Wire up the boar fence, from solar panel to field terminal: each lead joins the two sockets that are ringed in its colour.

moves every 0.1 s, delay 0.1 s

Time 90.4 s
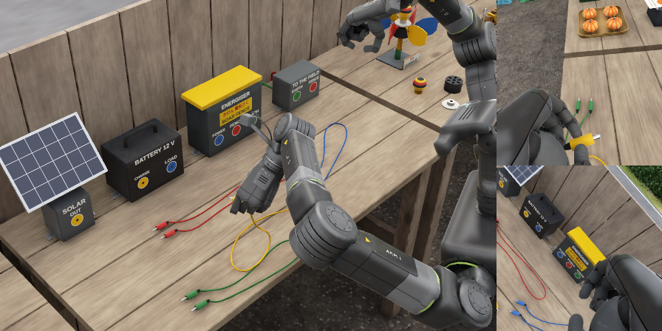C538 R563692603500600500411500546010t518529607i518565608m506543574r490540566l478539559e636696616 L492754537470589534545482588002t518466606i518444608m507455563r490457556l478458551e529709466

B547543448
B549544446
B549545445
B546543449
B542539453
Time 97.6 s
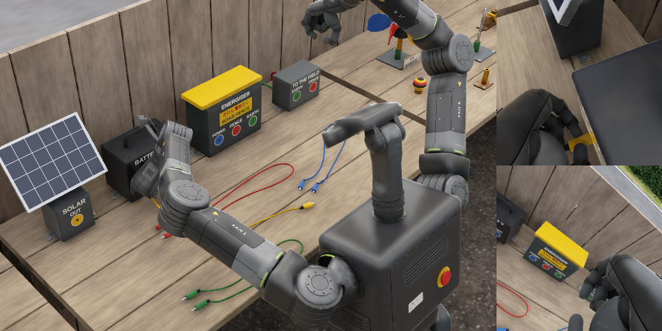C538 R541692614500600500431500572010t518529607i518565608m506543574r490540566l478539559e617696603 L429795600495586550568466565000t517465607i519443609m507455563r490457556l478458551e463737514

L501498498t500502499i499498499
L502493494t500505499i499493499m500500502r500501501l500501501
L506487487500501500500t500507500i499493499m500501506r500500503l500500503
L517481476500504500500t500503500m500502507r500502506l500501504
L530478467499509501500m500501507r500501503l501502506e487475462
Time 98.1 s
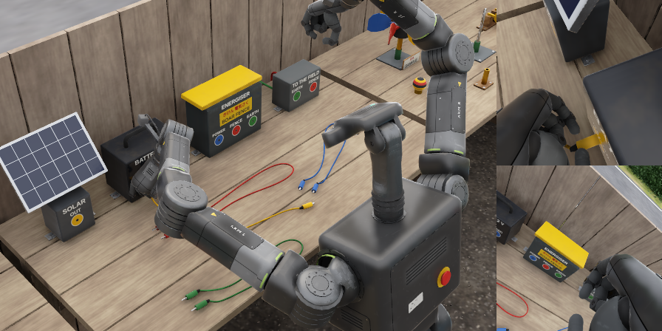C538 R541692614500600500431500572010t518529607i518565608m506543574r490540566l478539559e617696603 L430792596495586550569466565012t517472606i517435608m507456566r490457558l478458553e462735512

L545482469498517503500m500500506r500503504
L555490479497524504500r500502504l500500502
L559497490497529505500r500501504l500500502
L557499496497531506500i500501500r500500502
L554500498498532507500r500499501e502492496
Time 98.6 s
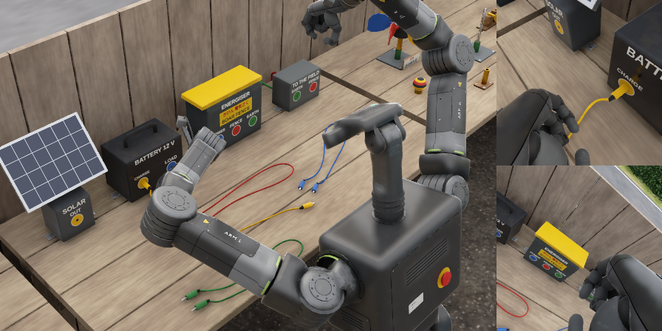C538 R541692614500600500431500572010t518529607i518565608m506543574r490540566l478539559e617696603 L451786586504587548586472543011t517471606i517434608m507457573r490460564l478460558e458726497

L552500499499532507500l501501501e502492496
L551500498499533507500r500500501e502493497
L550500499500533507500m500500501
L549499499501534507500
L549500499502533507500
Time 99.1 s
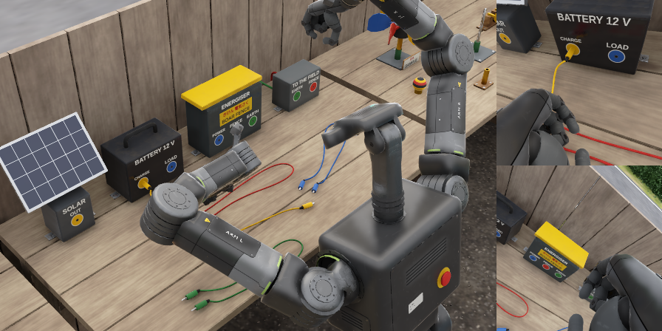C538 R541692614500600500431500572010t518529607i518565608m506543574r490540566l478539559e616696603 L479787585519590539598486486011t517471606i517435608m507457574r490460566l479461560e458723495

L548500499503532507500e500499500
L550501499504532506500e501500503
L552501499504533505500e503500506
L554502499505532505500
L556505498505531504500
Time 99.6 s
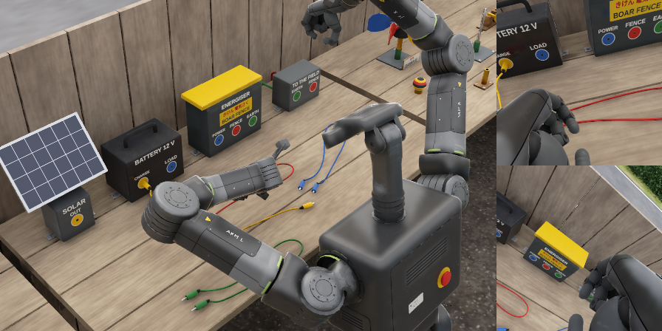C538 R541692614500600500431500572010t518529607i518565608m506543574r490540566l478539559e616696603 L504787585528591531577498436011t517471606i517435608m507457574r490460566l479461560e459722496

L558510497505529503500
L554517496504523502500e506512524
L549522496504517502500
L536521496503510501500
L522515496
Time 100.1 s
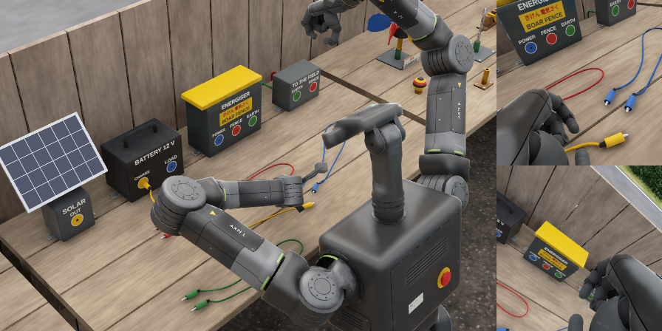C538 R541693614500600500431500572010t518529607i518565608m506543574r490540566l478539559e616696603 L530795583535591525545507411011t517471606i517435608m507457574r490460566l479461560e462727506

L509508497
L503503498
R500499498
hold
hold
L502502504
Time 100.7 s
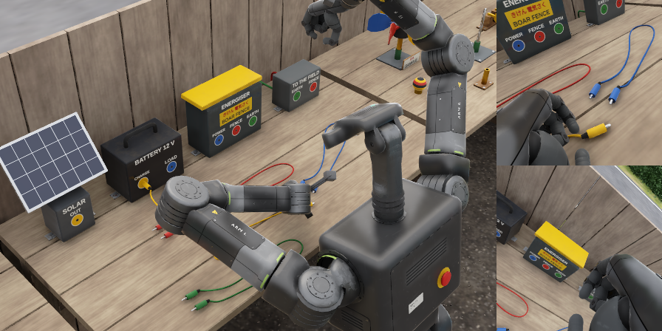C538 R541692614500600500431500572010t518529607i518565608m506543574r490540566l478539559e616696603 L534798583535590525544508410011t517471606i517435608m507457574r490460566l479461560e463732511

L504505510499499500500
L507509515499498500500
L507511517e512508519
L506514512500498500500e509510516
L503515506e504511510
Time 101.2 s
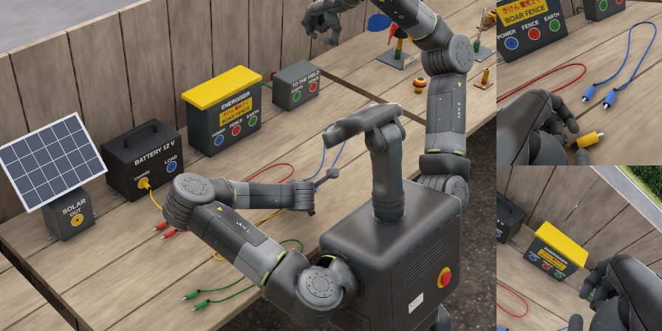C538 R541692614500600500431500572010t518529607i518565608m506543574r490540566l478539559e616696603 L537802589535591524546507411011t517471606i517435608m507457574r490460566l479461560e466734517

L501512500
L499507499
Lt500500501
L499503499500500500500
hold
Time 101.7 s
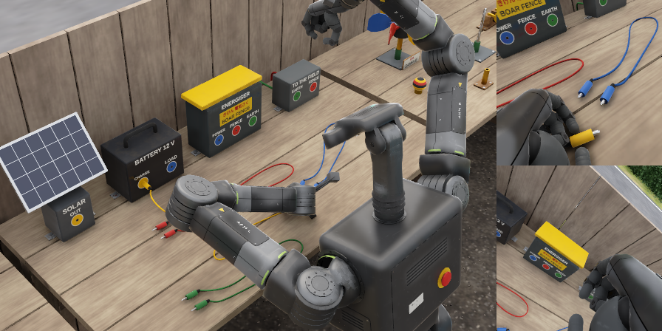C538 R541692614500600500431500572010t518529607i518565608m506543574r490540566l478539559e616696603 L537806590535590525546507412010t519471605i517435608m507457574r490460566l479461560e467737519

Lt498501502
hold
Lt499496502i501505500
L500502499t499496501
L500501499i501505500
Li500505500
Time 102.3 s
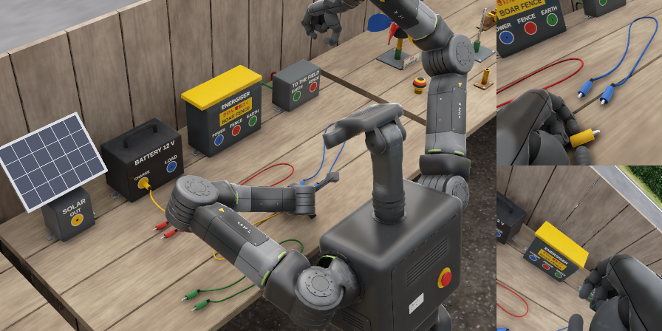C538 R541692614500600500431500572010t518529607i518565608m506543574r490540566l478539559e616696603 L537806589535590525546506412006t519468606i518439608m507457574r490460566l479461560e467738519

Lt498498501i500505500
Li500501500
L499501499t499499500i501503498m500500499r500500499l500500499
Lt500495498i502506496m500500497r500500497l500500497
L498497499t500492496i502510494l501500497
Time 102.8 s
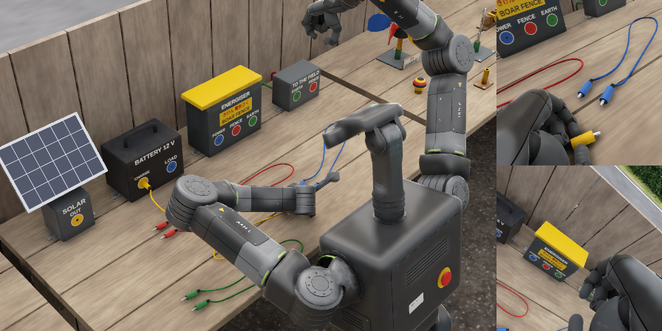C538 R541692614500600500431500572010t518529607i518565608m506543574r490540566l478539559e616696603 L537806590535590525546506412003t519467606i518442608m507457574r490460566l479461560e467737519

L496491498i501508495m500500497r500500497
L492479497500499500500i501508496m500500497r500500497l501499497
L487465495500497500500t500495498i500505498m500500497e496471482
L481452494499493499500t500497499i500504499m500500497r500500497e497462476
L478444493498489499500m500500497r500500497l500500498e499458472
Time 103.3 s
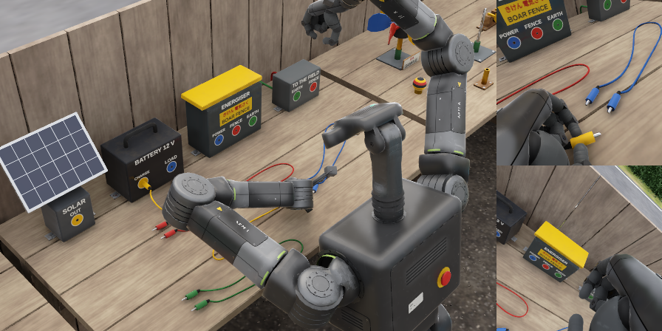C538 R541692614500600500431500572010t518529607i518565608m506543574r490540566l478539559e616696603 L534799589534591525548506412001t518466605i519443607m507456569r490460561l479460555e466732516

L476440492497486498500i501505498m500500497l500500498e500461470
L476439492497485498500t501496498m500500497r500499498l500500498e503464471
L476440492497484498500t501495498i501506497m500500497r500499498l500499498e505467472
L477441493497482497500t501494497i501507496m500499498e508470476
L476442492497481497500t501493496i502508495m500499498r499499499e509473478
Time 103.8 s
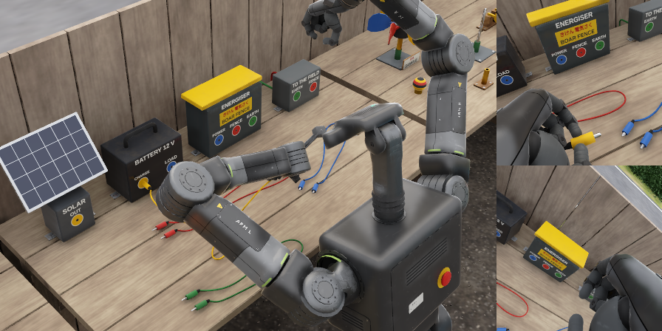C538 R541693614500600500431500572010t518529607i518565608m506543574r490540566l478539559e616696603 L524774586532591528564502423001t518466606i518443608m507456565r490460558l479460553e466714502

L475443492497480497500t501492496i502509495m500499499l500499499e509476480
L469449489497480497500t501493496i502508496r500498499e507480479
L461461486497479496500t501492496
L453478483498478496500t501493496
L447497481498478496500t501496498i500505498r499499499
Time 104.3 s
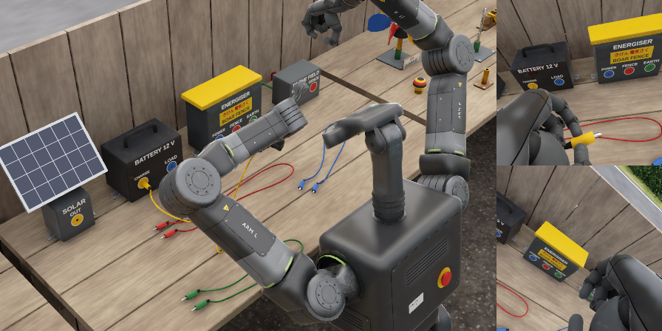C538 R541692614500600500431500572010t518529607i518565608m506543574r490540566l478539559e616696603 L510748583526591533585494448002t518466606i520443608m507455563r490458556l478458551e469703491

L447512480498478496500e487509478
L447520479499478495500i499504498e486512479
L450522480499478495500t500496498i500505497e487513481
L450524480499478495500e487514483
L450524480500478496500
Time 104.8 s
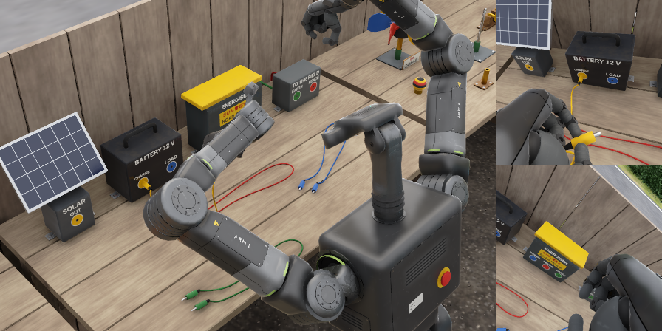C538 R541692614500600500431500572010t518529607i518565608m506543574r490540566l478539559e616696603 L482751574520590540598485487002t519466606i518443608m507455563r490457556l478458551e463707480

L449523480500478496500i501504498
L449524480500478496500
L449524480501478496500
L449524480501479496500e491516486
L448524480501479496500e493514488
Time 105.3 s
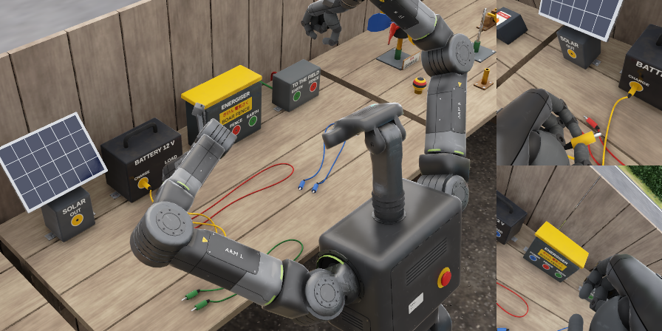C538 R541692614500600500431500572010t518529607i518565608m506543574r490540566l478539559e617696603 L457763565511588546595477523002t519466606i519443608m507455563r490457556l478458551e457716472

L448523480502480496500
L448524480502481497500
L447525481502483497500
L446527484502484498500e494515498
L446529489502485498500
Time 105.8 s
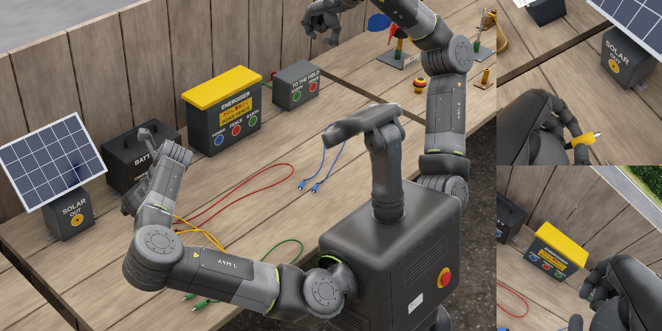C538 R541692614500600500431500572010t518529607i518565608m506543574r490540566l478539559e616696603 L430775556501587550580470551002t519466606i519443608m507455563r490457556l478458551e453724466

L446531495502486498500t501495498i501506497
L450532500501489499500t501494497
L455530504501494500500t501493497i501508496
L467522506t501492496
L479514505t501491496i502509495
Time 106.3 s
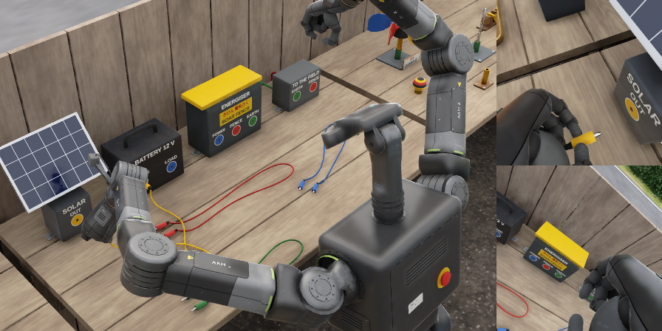C538 R541692614500600500431500572010t518529607i518565608m506543574r490540566l478539559e617696603 L404791554494586551568466565002t519465606i519443608m507455563r490457556l478458551e450733471

L490506504t501491495
Lt501492496i502508496
Lt500495498i500505498
Lt500497498i500504498
L501499500
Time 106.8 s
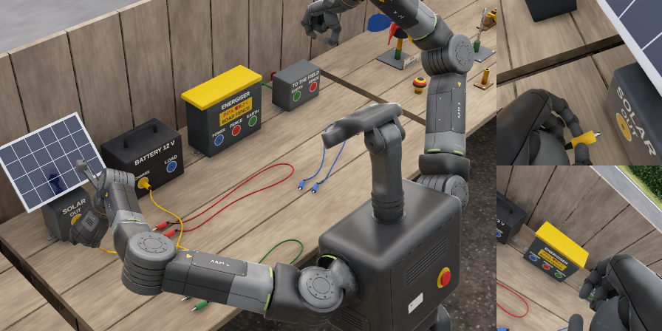C538 R541692614500600500431500572010t518529607i518565608m506543574r490540566l478539559e617696603 L398795555493585552568466565002t519465606i519443609m507455563r490457556l478458551e450736475

hold
L500499501
L496498506500501501500
L492498511501503501500
L491498512
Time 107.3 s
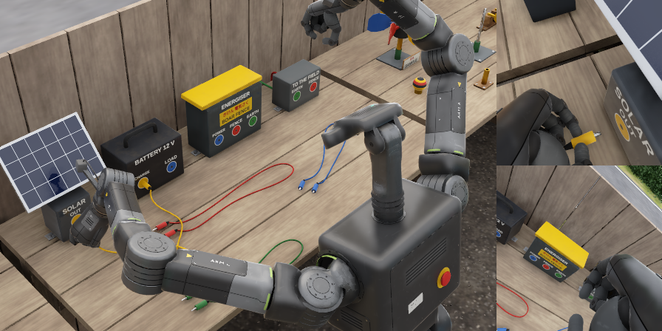C538 R541692614500600500431500572010t518529607i518565608m506543574r490540566l478539559e617696603 L398795556493585552568466565002t519465605i519443609m507455563r490457556l478458551e450736476

L493498509
L495498506
L496498504e502498509
L496498503
L497498503
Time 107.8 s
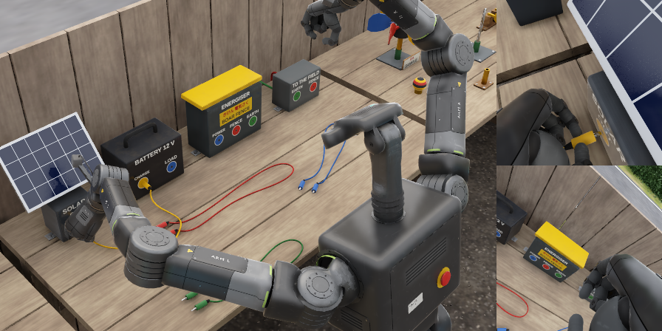C538 R541692614500600500431500572010t518529607i518565608m506543574r490540566l478539559e617696603 L394795561494585553570466563002t519465605i519443609m507455563r490457556l478458551e450737481

hold
L499499502t501496498i501506496
Lt501495498i501507496
Lt501494497i501508495
Lt501493497i501509496
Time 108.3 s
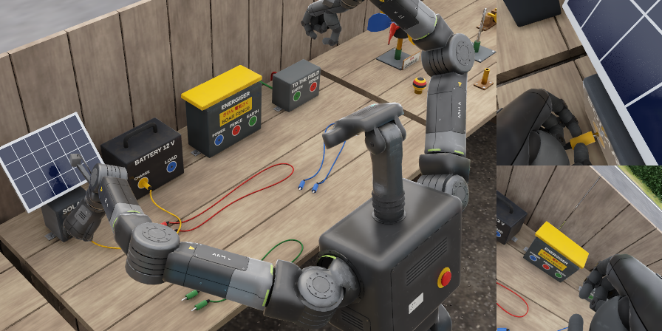C538 R541692614500600500431500572010t518529607i518565608m506543574r490540566l478539559e617696603 L393795561494585552570466563002t519465605i519443608m507455563r490457556l478458551e450737483

L500498501500499500500t502486492i503515491m500500501r500500501l500500501
L499497503499498499500t503478486i505522484
L498497504499497499500t504475484i506523482
L498497506499497499500t504474482i506524481m500500499
L497497506499497499500r500500499l501500499
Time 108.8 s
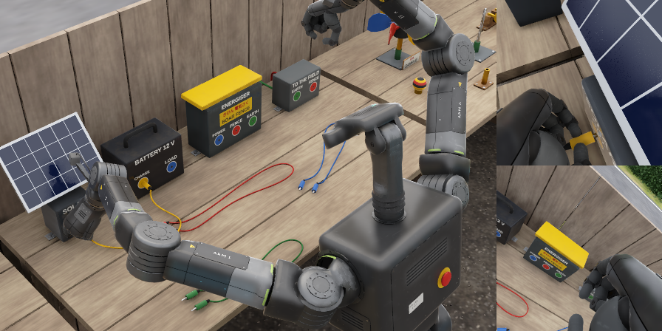C538 R541692614500600500431500572010t518529607i518565608m506543574r490540566l478539559e617696603 L393795562494586551568466565001t518465605i518444608m507455564r490457557l478458552e451737485

L496497506499498499500
L496497507500498500500t505475482i506525481
L497497506500498500500
L497497506
L496498505501502501500
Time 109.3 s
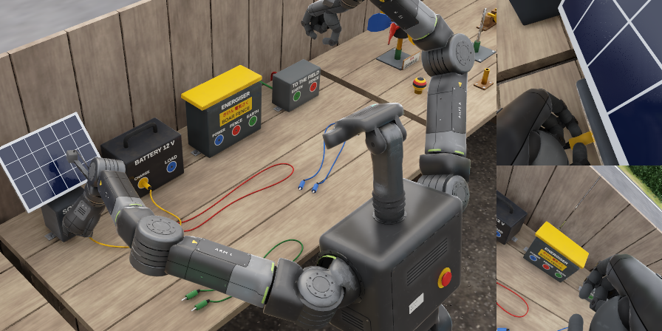C538 R541692614500600500431500572010t518529607i518565608m506543574r490540566l478539559e616696603 L392795563493586550565466568000t517464606i518443608m507455563r490457556l478458551e452738489

L497498504501504501500t504476483i506526480r500499500
L498498502501504501500
L500498500
L502499499
L502499498501501500500
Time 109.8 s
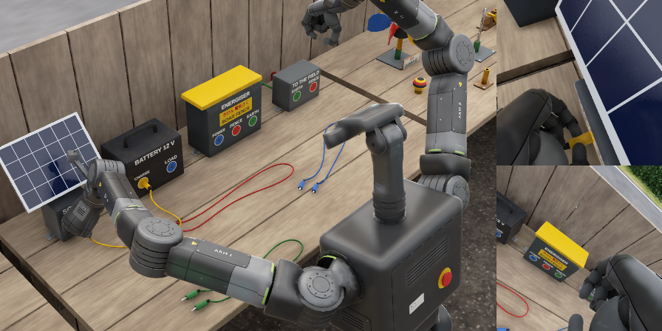C538 R541692614500600500431500572010t518529607i518565608m506543574r490540566l478539559e616696603 L392795563494586551567466566000t517464606i518443609m507455563r490457556l478458551e451738487

hold
hold
Lt504477484i506524481
Lt504477483
Lt504477484
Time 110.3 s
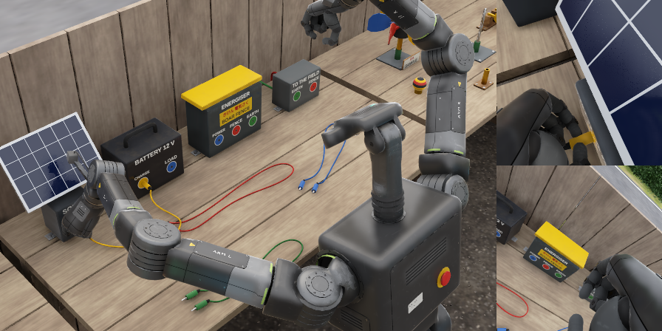C538 R541692614500600500431500572010t518529607i518565608m506543574r490540566l478539559e617696603 L392795563494586551568466565000t518464606i518443609m507455563r490457556l478458551e451738486

Lt503480487i505521485m500499499r500499499l500499499
L502498499t502485491i504517489m500499498r500499498
L503498499t501488493i503514492
Lt501487492i503515491
Lt501484490i504517488m500500501r500501501l500501501
Lt501481488i504519486
Lt502479486i505521484
R502501499 Lt502483489i504518488
R503513499499499501500 Lt500494497i501507497
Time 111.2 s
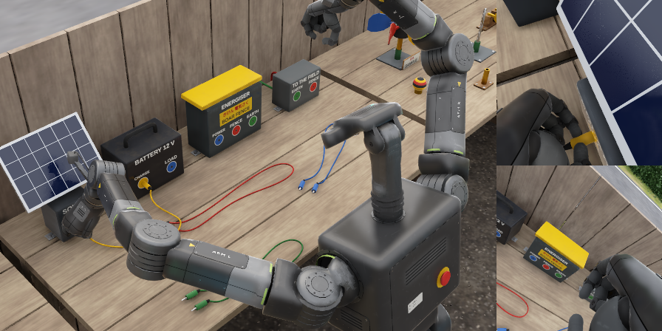C538 R541692614500600500431500572010t518529607i518565608m506543574r490540566l478539559e617696603 L392795563494586551568466565001t518465606i519443609m507454562r490457556l478458551e451737485

R505528500499498502500 L502497499t500501500i500499500m500500499
R507548501497496503500 L502498499t500502500
R508561501496494505500 Lt500502500i500498500
R508569500495492507500e537548524 Lt500503500i500498499
R508571500494490508500e539550519 L502497499t500506501i499493499m500501503r500501502l500500501
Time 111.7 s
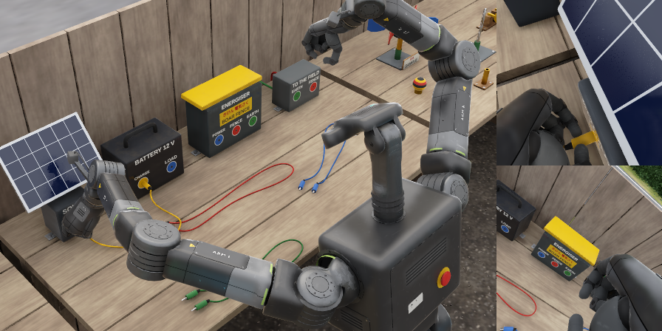C538 R542709614496600497428500569010t518529607i518565608m506543574r490540566l478539559e625706610 L392795563494586551568466565004t518467606i518441609m507454561r490457556l478458551e451737485

R508571499492489508500e538552514 L503492494t499506500i499491498m500501505
R507570499492489508500e536551509 L506485487t499503500i499493499m500502510r500502506l501501504
R507570499492489508500 L516477473499503501500i500498500r500501504l501502506
R507569499492488507500 L527469462499506502500m499501507l501501504e501481451
R508570499491488507500 L536460458498512503500r500500502e504480441
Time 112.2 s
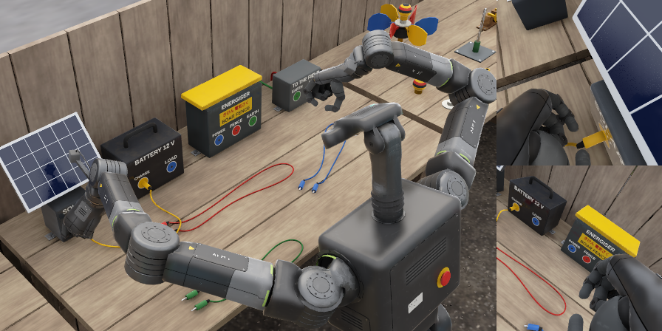C538 R545741614486598485418497557010t518529607i518565608m506543574r490540566l478539559e644731616 L394792560494586551568466565013t517473606i517432607m507456569r490459560l478459553e450735479

R508571499491489507500 L540455462497517504500i500501500l500500502e508482444
R507571500492490506500 L540451468496523505500m500500501r500500502
R507570500493492505500 L538451472496525506500r500500502
R506566500495493504500 L536450474496527507500r500500502l500500501
R506559500496495503500 L536450474497527507500r500500502
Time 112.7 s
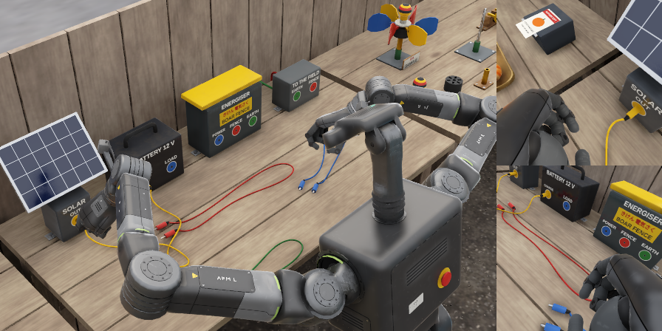C538 R548779613479592467409494540010t518529607i518565608m506543574r490540566l478539559e658749612 L413769541502588548587475543012t517472606i517434608m506457574r490459563l478460558e454728452

R504544500 L537449473498527507500
R503527500 L538449473499526507500r500501501l501501501
R501512499 L539448473499524507500r500501501
L537450474500521506500
L530460479500514504500e504504490
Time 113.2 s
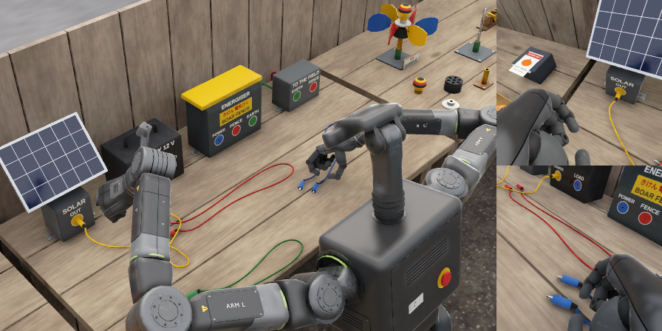C538 R550798613479590463407493537010t518529607i518565608m506543574r490540566l478539559e660753610 L431745528510590543599488503012t517472606i517434608m506457574r490460566l479461559e459729435

R501499500 L521472485500508502500
L510486493
hold
L501498500
hold
